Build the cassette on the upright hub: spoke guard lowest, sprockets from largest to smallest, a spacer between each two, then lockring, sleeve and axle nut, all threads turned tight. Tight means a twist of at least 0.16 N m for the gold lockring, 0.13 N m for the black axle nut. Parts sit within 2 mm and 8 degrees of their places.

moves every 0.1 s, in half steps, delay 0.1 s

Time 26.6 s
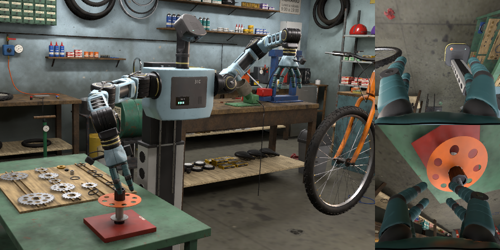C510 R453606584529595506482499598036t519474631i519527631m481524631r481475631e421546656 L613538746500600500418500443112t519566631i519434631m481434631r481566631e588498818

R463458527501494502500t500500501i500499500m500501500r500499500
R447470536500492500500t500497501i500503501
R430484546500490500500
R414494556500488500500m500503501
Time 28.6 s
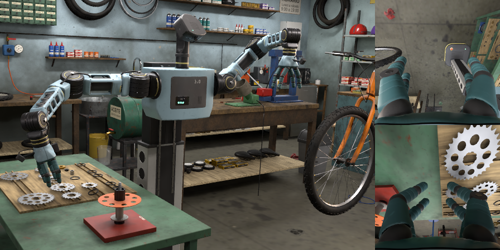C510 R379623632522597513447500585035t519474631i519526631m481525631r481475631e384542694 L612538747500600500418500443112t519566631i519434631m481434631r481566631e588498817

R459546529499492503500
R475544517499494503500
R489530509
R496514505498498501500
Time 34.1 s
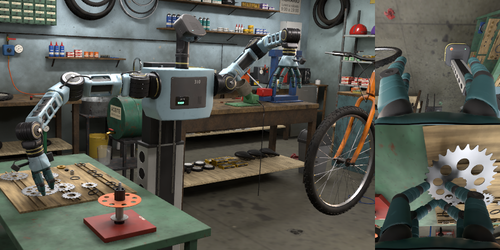C510 R379629632522597514448499586026t519479631i519521631m481506627r481494626e386543690 L612538746500600500418500443112t519566631i519434631m481434631r481566631e588498817

R554460466502514496500
R554460466502516496500
R556460465502516496500
R556460465502516496500
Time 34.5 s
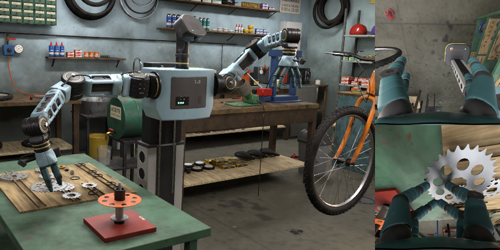C510 R388623625525596513456499590026t519479631i519521631m481506627r481494626e387543688 L612538746500600500418500443112t519566631i519434631m481434631r481566631e588498817

R554460466501514495500
R554460466501514495500
R555460467501514495500
R555460467502516496500
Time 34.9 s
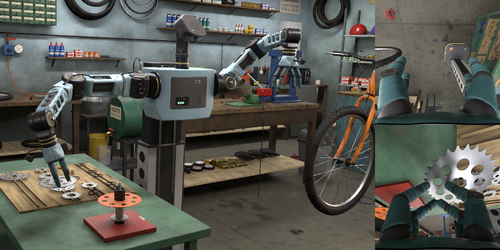C510 R397617619529595512464499593026t519479631i519521631m481506627r481494626e388543685 L612538746500600500418500443112t519566631i519434631m481434631r481566631e588498817

R555460467502516496500
R556460465502514496500
R554460466502514496500
R554460466501514495500
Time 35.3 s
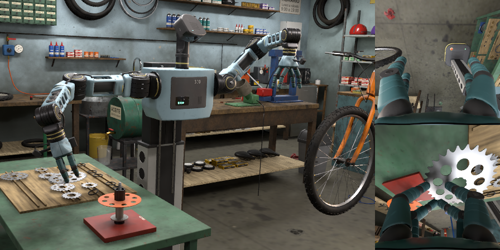C510 R406610613531594511472498596026t519479631i519521631m481506627r481494626e391543681 L612538746500600500418500443112t519566631i519434631m481434631r481566631e588498817

R554460466501516495500
R555462467501516495500
R557464466501516495500
R557468464501514495500
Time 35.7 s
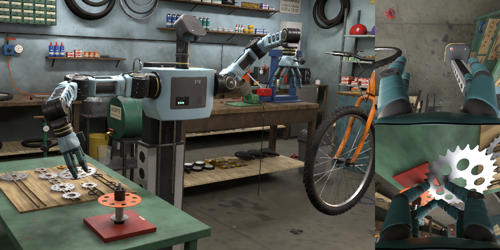C510 R415604607535593509481498598026t519479631i519521631m481506627r481494626e393543677 L612538746500600500418500443112t519566631i519434631m481434631r481566631e588498817

R559472463501514495500
R561478461502514496500
R562484463501516497500
R561488461500516496500
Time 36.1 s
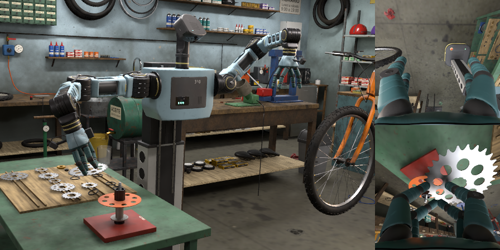C510 R425600600538592507489497599026t519479631i519521631m481506627r481494626e398543671 L612538746500600500418500443112t519566631i519434631m481434631r481566631e588498817

R561492461500516496500e533498466
R563494460500516496500e537496464
R563494460500514496500e540498465
R563498460500514496500e541500467
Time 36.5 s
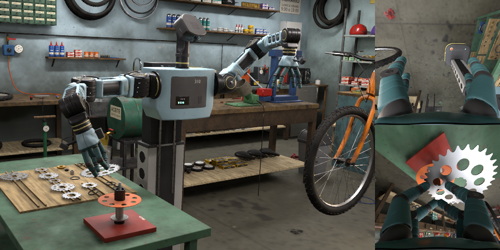C510 R436599593541591504498497600026t519479631i519521631m481506627r481494626e404543666 L612538746500600500418500443112t519566631i519434631m481434631r481566631e588498818

R559504463500514496500
R555514467500516496500
R543530474500516496500
R531542482500514496500
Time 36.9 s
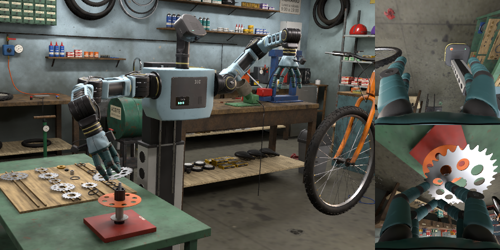C510 R446601586544590500506496600026t519479631i519521631m481506627r481494626e411544661 L613538746500600500418500443112t519566631i519434631m481434631r481566631e588499817

R517546490
R508542498
R501528502
hold
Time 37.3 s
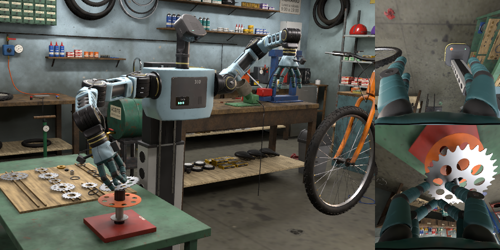C510 R449608584545589498511496599026t519479631i519521631m481506627r481494626e413547660 L612538746500600500418500443112t519566631i519434631m481434631r481566631e588499817

hold
hold
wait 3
R500496504
hold
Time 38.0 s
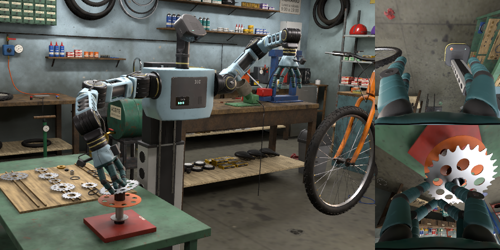C510 R449609584545589498511496599026t519479631i519521631m481506627r481494626e413547660 L612538746500600500418500443112t519566631i519434631m481434631r481566631e588499817

hold
hold
R499502503
R499504503
R499506503
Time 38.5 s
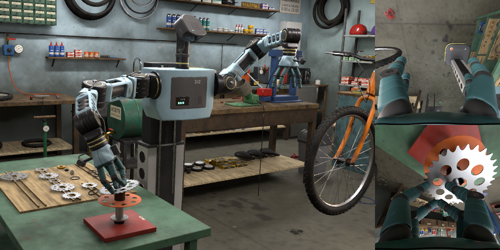C510 R449610584545589498511496599026t519479631i519521631m481506627r481494626e413547660 L612538746500600500418500443112t519566631i519434631m481434631r481566631e588499817

hold
R502502503
R507500503499502503500
R507498503498502508500
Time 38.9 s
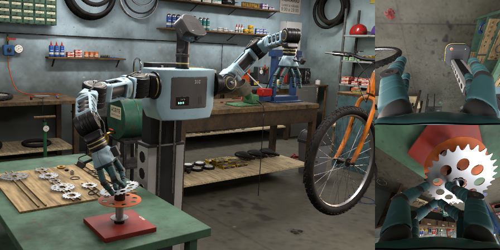C510 R449611584545589498511496599026t519479631i519521631m481506627r481494626e413547660 L612538746500600500418500443112t519566631i519434631m481434631r481566631e588499817

R507498503498502515500
R507498503498500520500
R507498503497500523500
R505498504499500517500
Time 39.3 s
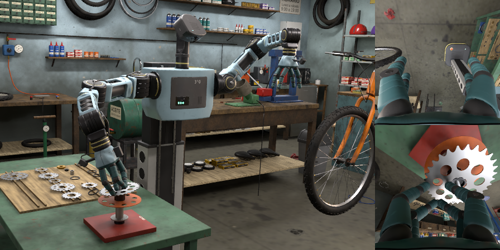C510 R449611584537593497512499599026t519479631i519521631m481506627r481494626e413546660 L612538746500600500418500443112t519566631i519434631m481434631r481566631e588499817

hold
hold
hold
hold
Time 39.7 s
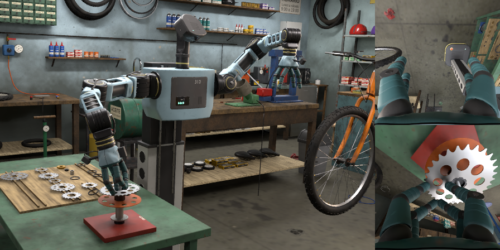C510 R450611584532595496512500599026t519479631i519521631m481506627r481494626e414546659 L612538746500600500418500443112t519566631i519434631m481434631r481566631e588499817

R502498503t500511496i500484494m500500499r500501500
Rt500503499i500494498m500510503r500490503
Rt500497500i500502500m500517505r500482505
Rt500497500i500503500m500516504r500483504
